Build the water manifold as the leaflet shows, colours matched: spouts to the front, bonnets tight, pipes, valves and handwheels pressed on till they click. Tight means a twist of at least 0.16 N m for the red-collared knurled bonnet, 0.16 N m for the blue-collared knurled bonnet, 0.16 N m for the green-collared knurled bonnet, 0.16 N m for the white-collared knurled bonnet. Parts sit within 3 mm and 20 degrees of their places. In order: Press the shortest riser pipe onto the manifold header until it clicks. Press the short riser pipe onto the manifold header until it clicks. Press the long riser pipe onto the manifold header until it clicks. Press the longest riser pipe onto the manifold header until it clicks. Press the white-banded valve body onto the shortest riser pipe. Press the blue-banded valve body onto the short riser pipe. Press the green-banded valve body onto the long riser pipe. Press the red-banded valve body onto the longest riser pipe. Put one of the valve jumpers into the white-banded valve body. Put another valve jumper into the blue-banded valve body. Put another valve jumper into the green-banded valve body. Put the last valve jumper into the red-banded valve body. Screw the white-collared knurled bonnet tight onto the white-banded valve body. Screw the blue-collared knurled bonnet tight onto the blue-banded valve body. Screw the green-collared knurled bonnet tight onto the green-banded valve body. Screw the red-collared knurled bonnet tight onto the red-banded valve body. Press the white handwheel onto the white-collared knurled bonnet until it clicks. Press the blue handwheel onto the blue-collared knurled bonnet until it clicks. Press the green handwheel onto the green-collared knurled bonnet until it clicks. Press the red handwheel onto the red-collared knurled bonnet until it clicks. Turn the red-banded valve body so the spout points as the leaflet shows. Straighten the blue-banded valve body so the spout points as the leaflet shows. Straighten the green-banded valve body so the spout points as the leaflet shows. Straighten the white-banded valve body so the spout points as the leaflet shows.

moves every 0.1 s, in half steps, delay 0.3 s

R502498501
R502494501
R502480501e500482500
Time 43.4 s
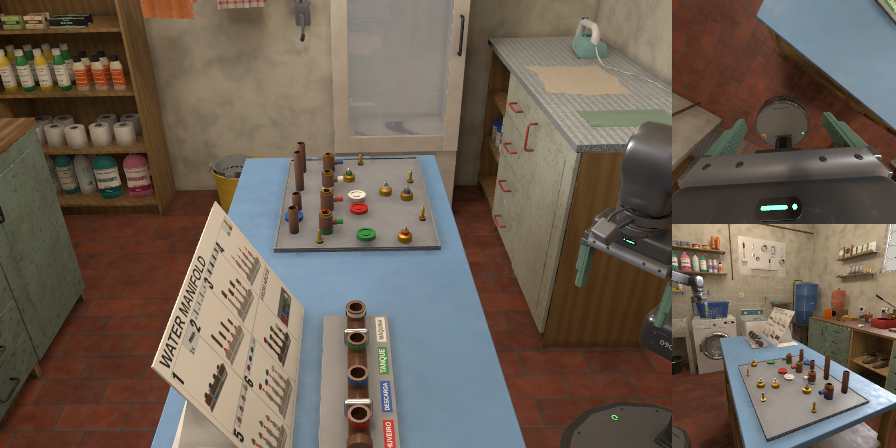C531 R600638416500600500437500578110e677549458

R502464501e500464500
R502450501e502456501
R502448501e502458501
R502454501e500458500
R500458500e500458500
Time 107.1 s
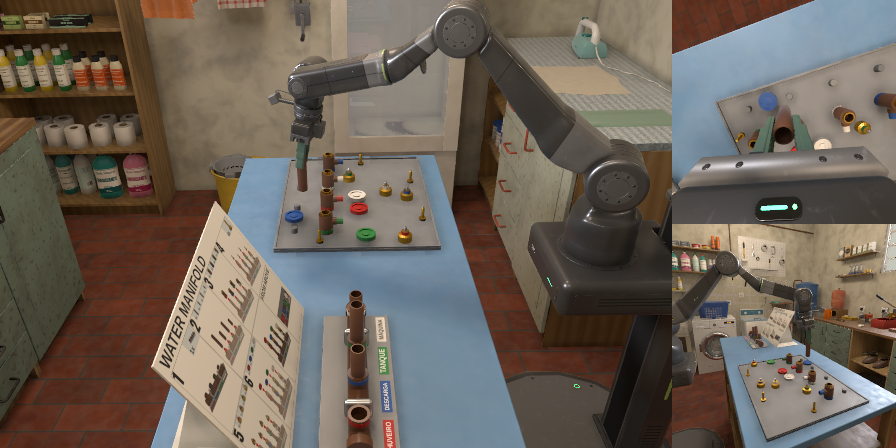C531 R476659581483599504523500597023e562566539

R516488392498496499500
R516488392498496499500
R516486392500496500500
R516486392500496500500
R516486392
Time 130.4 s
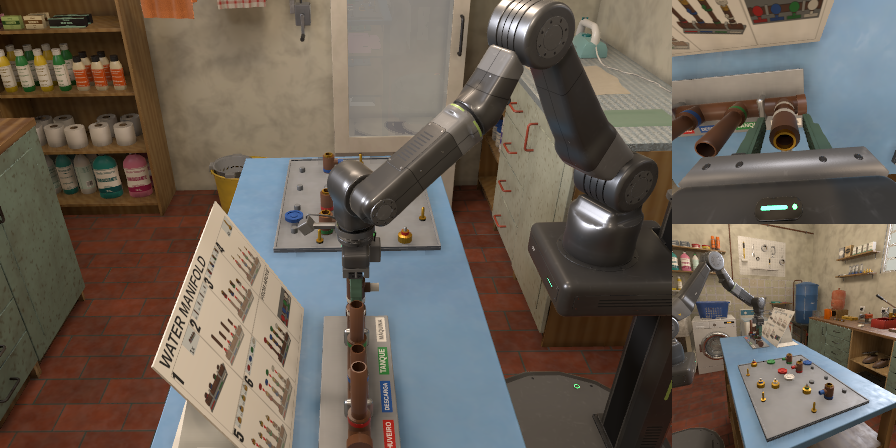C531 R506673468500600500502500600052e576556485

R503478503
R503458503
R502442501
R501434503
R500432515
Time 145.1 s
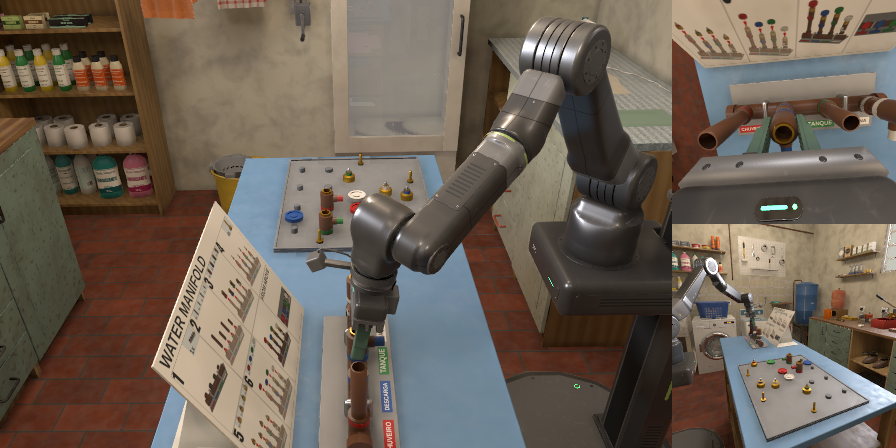C531 R504665425483599500501500600034e583561465

R499518502
R499516502
R499512502
R501510503
hold
hold
R501510503500500500518
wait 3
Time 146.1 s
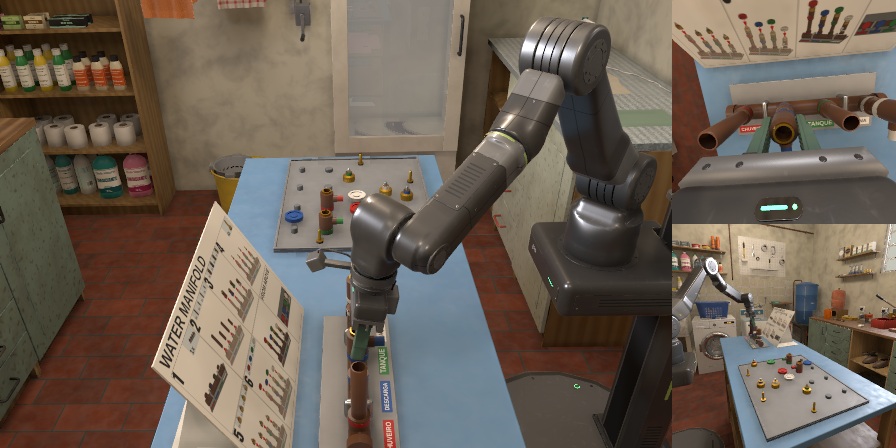C531 R504665425483599500501500600034e583560465

hold
hold
hold
hold
R502478501
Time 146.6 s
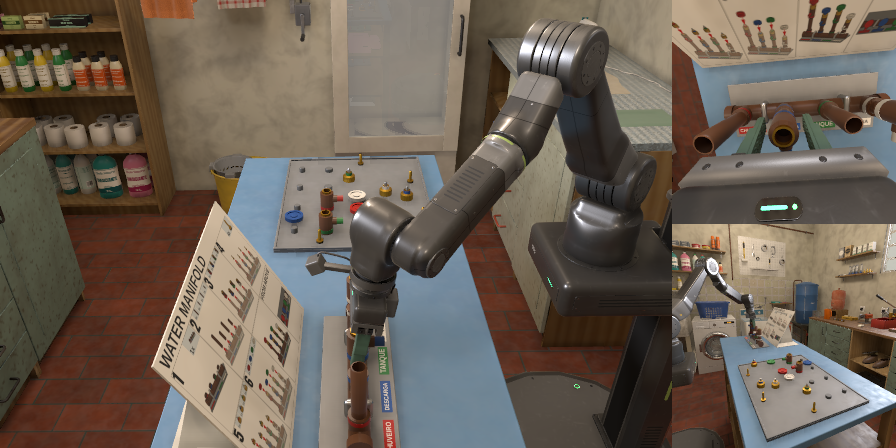C531 R504667426483599500501500600052e582561465

R501458503
R501440503
R502434505
R500432515501498498500
R499440534
R494460567499498497500
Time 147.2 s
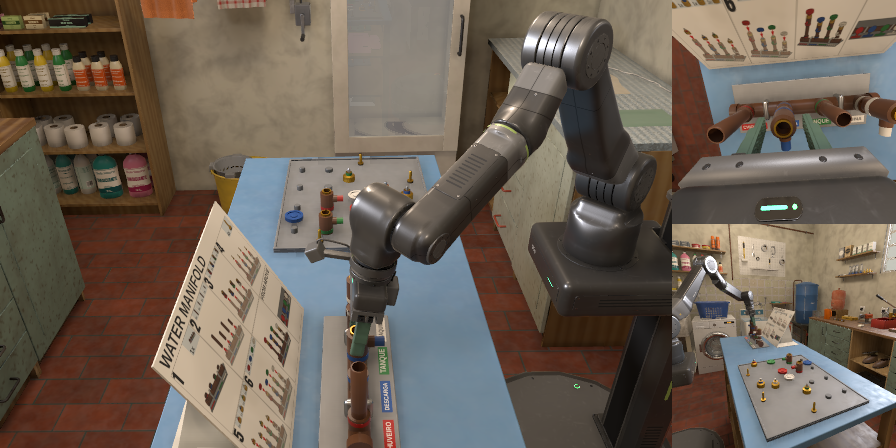C531 R504659426483599500501500600052e585558467

R493484596500496496500
R489506610500496496500
R490516608500496496500
R492520609502496496500
R492520609502496496500
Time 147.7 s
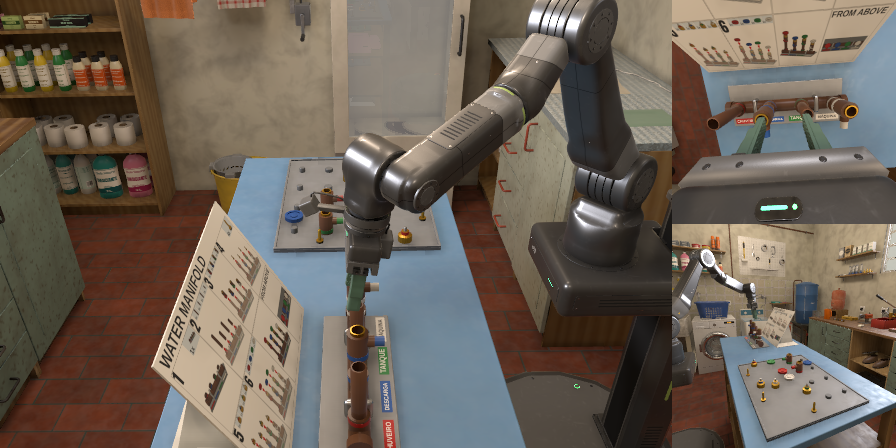C531 R503647439485599500499500600052e587551476

R492522609502496496500
R489522610501496498500
R489522610501496498500
R492520609500496496500
R491520606500496496500
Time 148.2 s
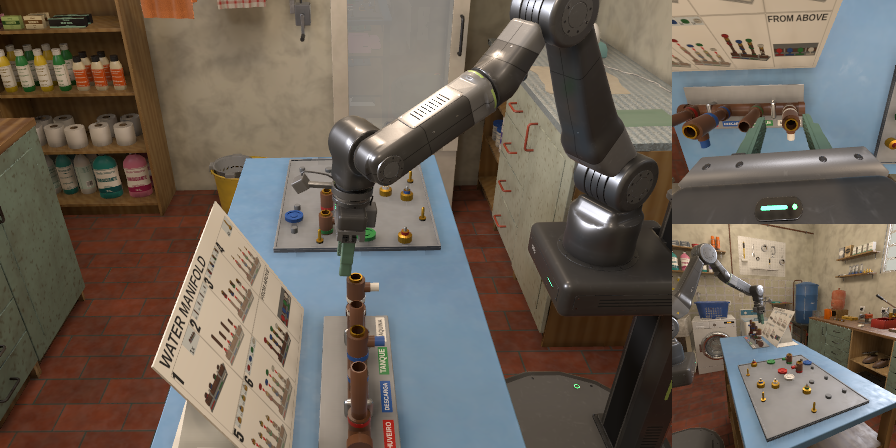C531 R500653468489599499495500600052e584549489

R490522608502496496500
R492522609502496496500
R492522609502496496500
R490522608502496496500
R490522608502496496500
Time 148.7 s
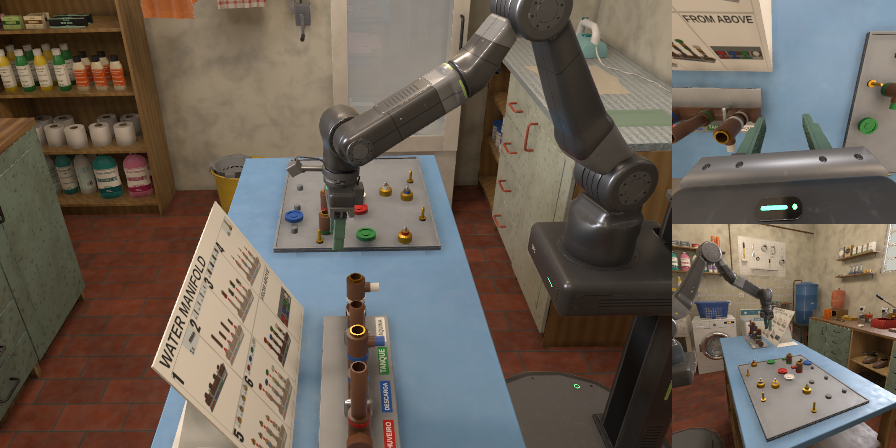C531 R496659497493600499491501600052e578549501

R491522606502496496500
R491522606501496498500
R490522608501496498500
R490522608502496496500
R491524606502496496500
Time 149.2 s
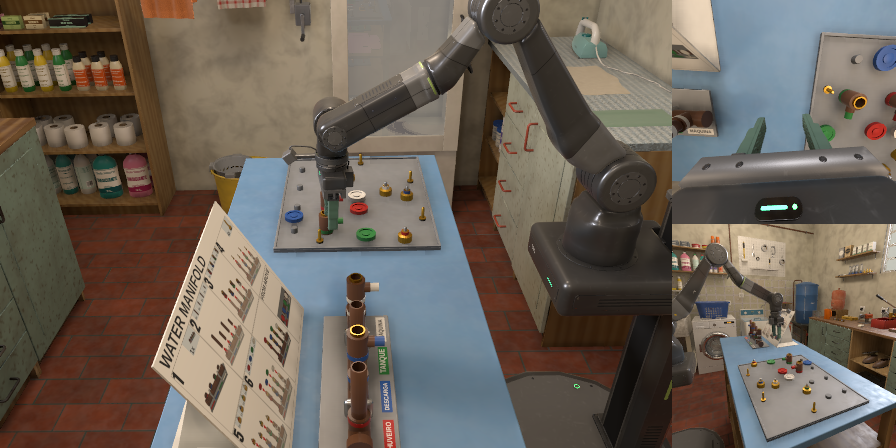C531 R494665524496600499488501599052e571554514

R491526600503496497500
R494524571503496499500
R497520538
R500510515
hold
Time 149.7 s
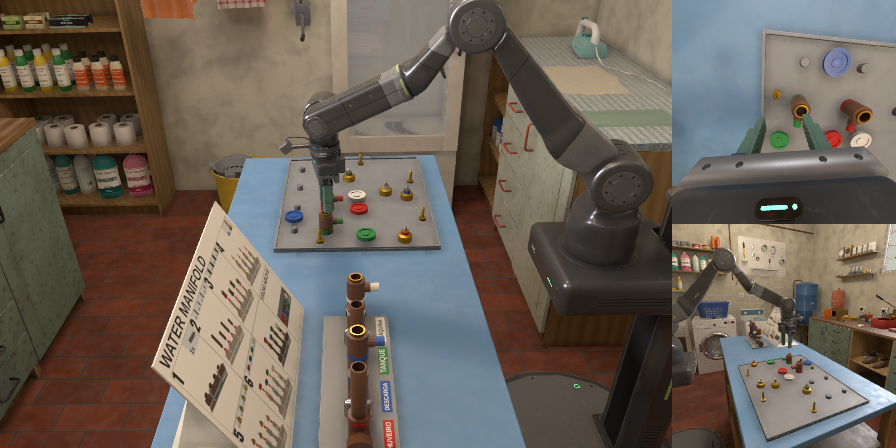C531 R491672555500600499483501599052e563562528

hold
R503498497501500498500
hold
R501498498500500500500
hold
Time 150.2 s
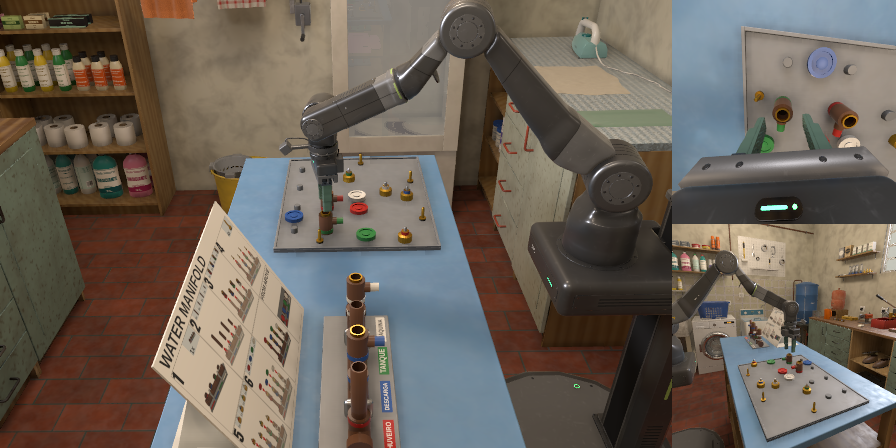C531 R490675561500600500482500598052e561564531

hold
R502498496
hold
hold
hold
R503518499
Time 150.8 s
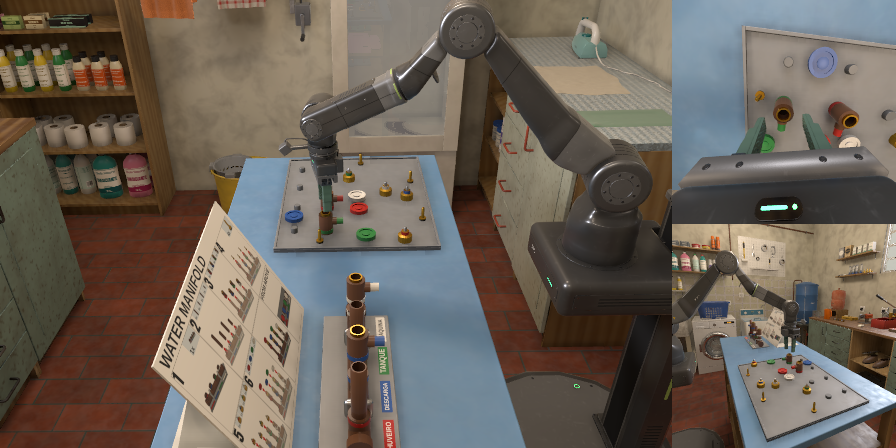C531 R490675560500600500482500598052e561564531

R503540497
R503558499
R503562499
R503548499
R503528499
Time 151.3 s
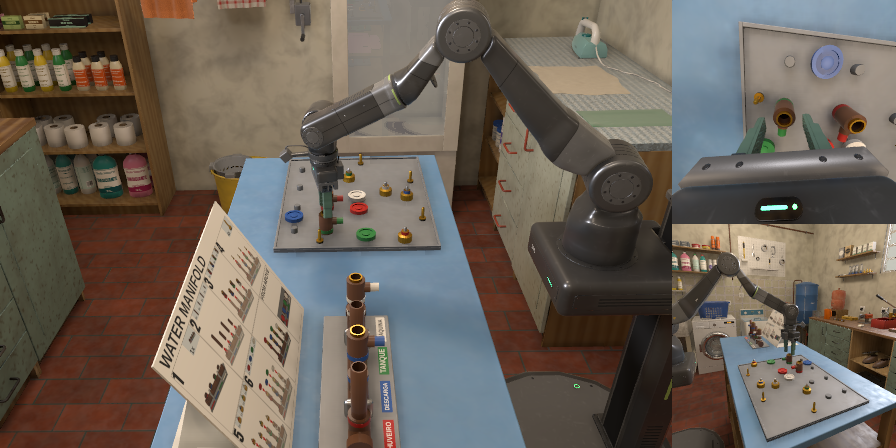C531 R490679560500600500482500598052e559566531

R503510499
R503502499
hold
R501498498500500500460
R501498498500500500460
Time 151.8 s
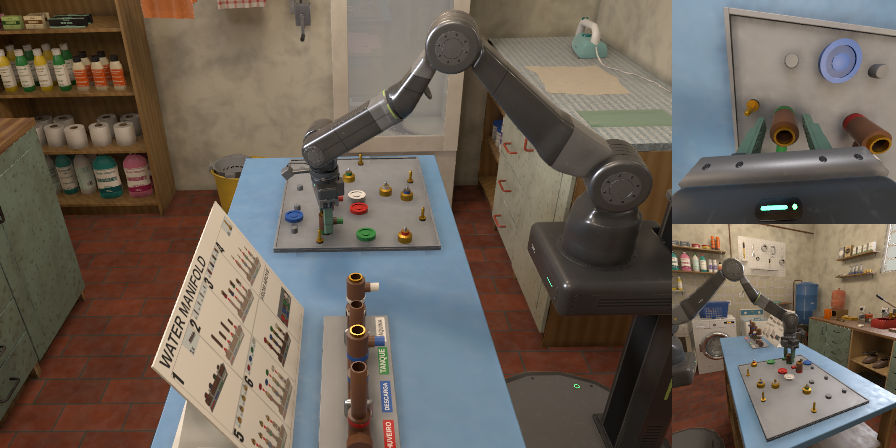C531 R490690560501600500482500598052e555571532

R501498498500500500460
R502498501500500500460
R502498501500500500490
R503498499500500500490
R503498499500500500490
hold
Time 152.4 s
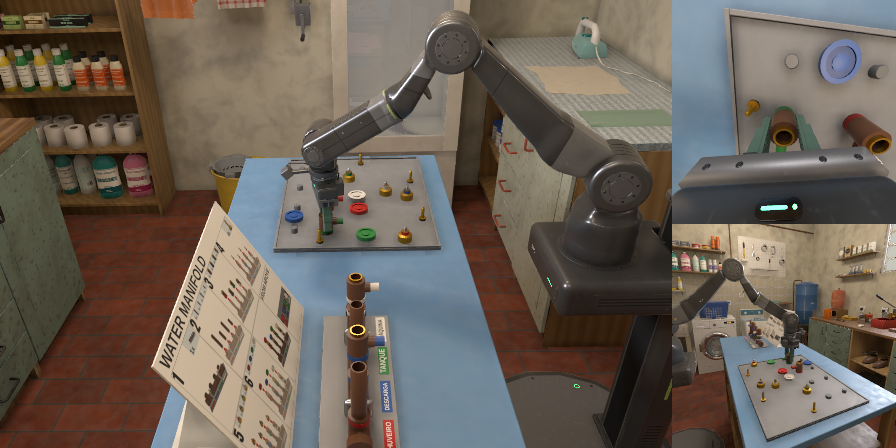C531 R490690560501600500482500598034e555572532

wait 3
R501476498
R502452496
R504436484
R507436468
R509444437
R511456409
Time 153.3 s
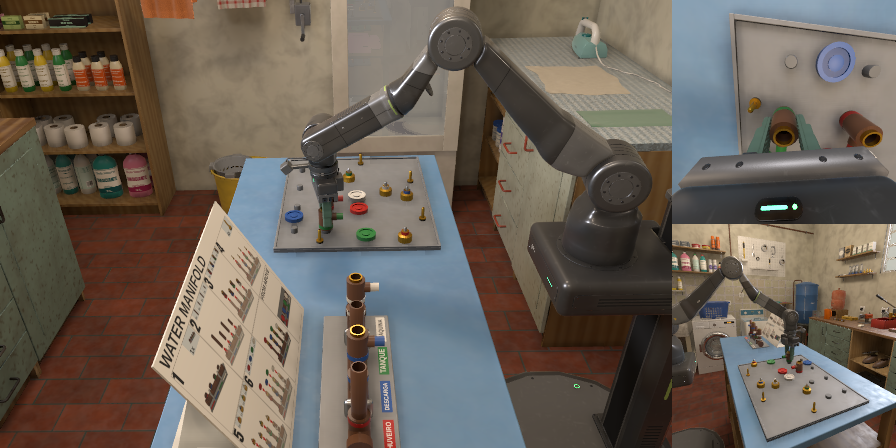C531 R490685560501600500482500598034e557569531

R513464395
R514466393
R516466394
R516464394
R514464393
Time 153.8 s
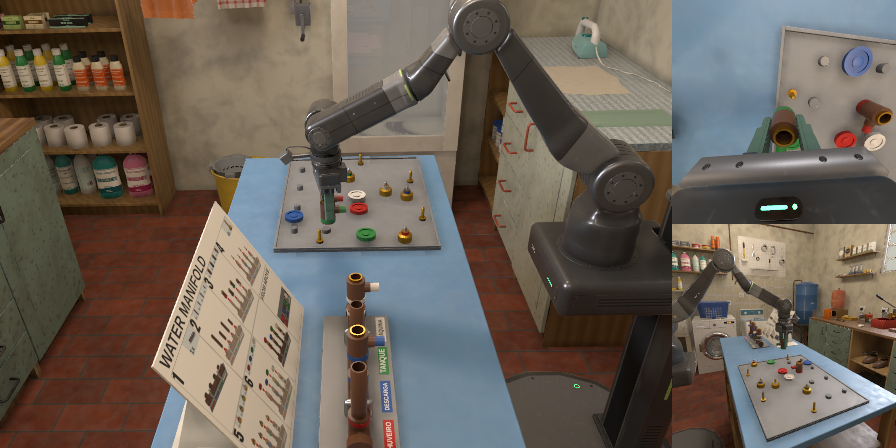C531 R492672542500600500482500598034e565559521

R513466395
R515466396
R515466396
R515466396
R513466395
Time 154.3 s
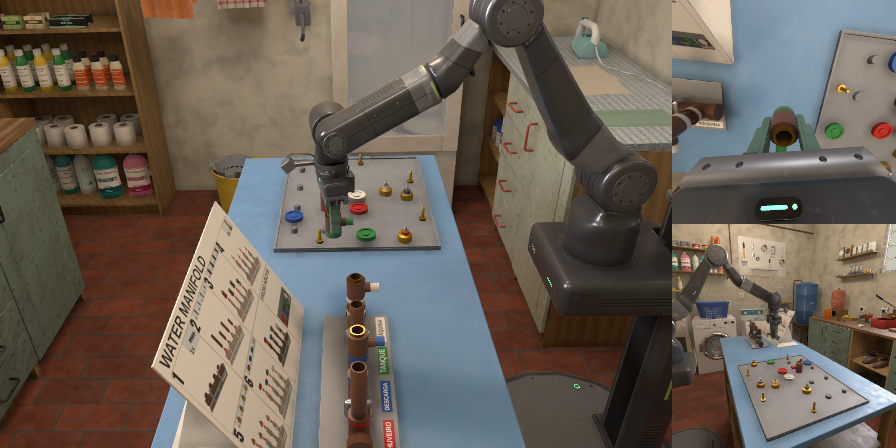C531 R496663513501600500482500598034e572553507

R515466396
R513466395
R515470396
R514472393499498502500
R516474394
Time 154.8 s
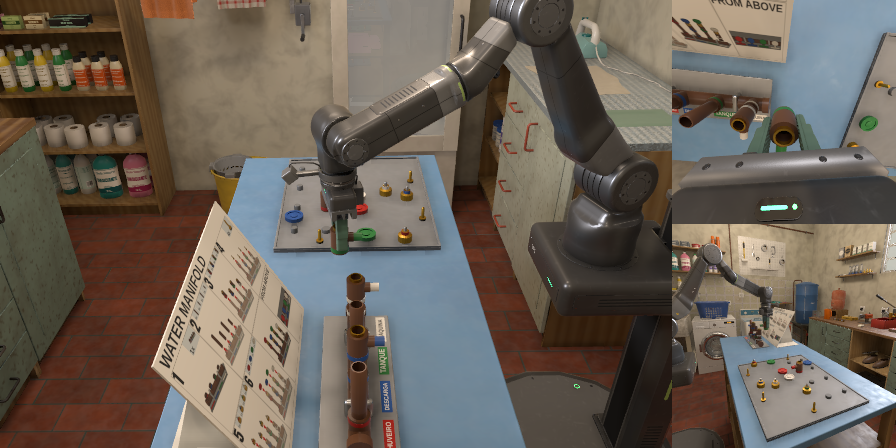C531 R499654484501600500482500598034e579550495

R516478394
R514490393
R513502399
R510512428
R507514462
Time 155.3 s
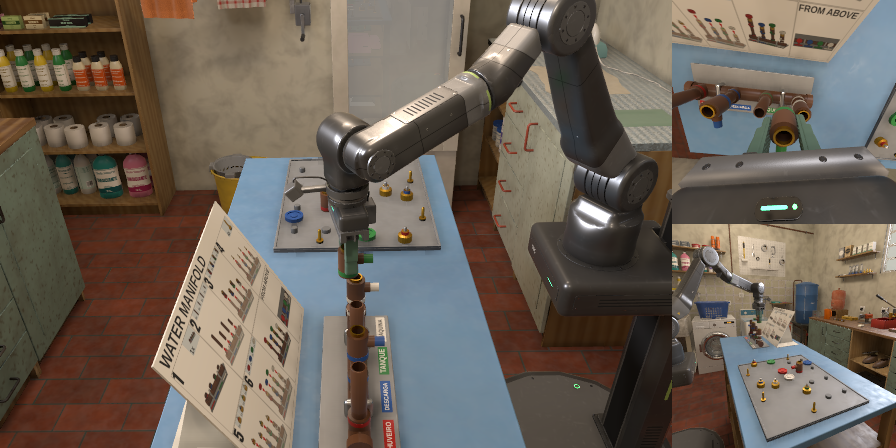C531 R502647455500600501481499598034e583551483

R503508488
R503502499
hold
hold
hold
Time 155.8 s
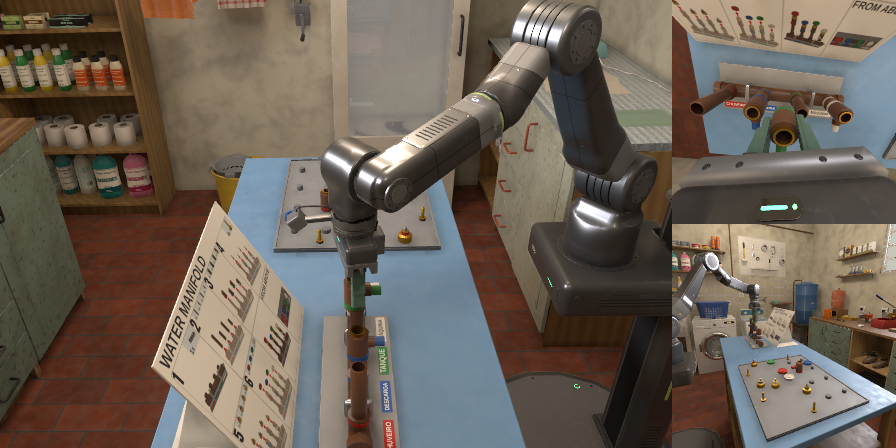C531 R504650438500600500482500598034e582556475

hold
R502498505
hold
R502496505
hold
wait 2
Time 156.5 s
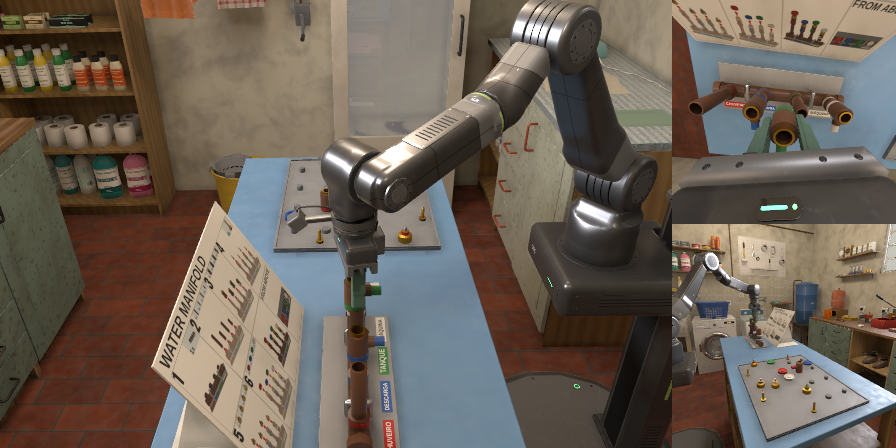C531 R504650439500600500481500598034e582555475

R504504517
R506508533
R507508540
R507508535
R504514521
R502522510
